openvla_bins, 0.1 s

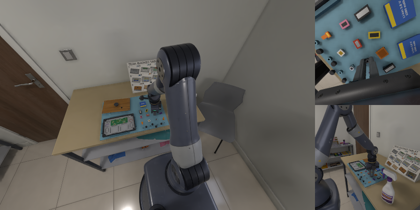R -20 57 790, 0 64 77, -6 -77 63, 11. Base. Camera 676, 0 -63 -77

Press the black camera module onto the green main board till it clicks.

127 126 124 128 128 128 0 128 128 128
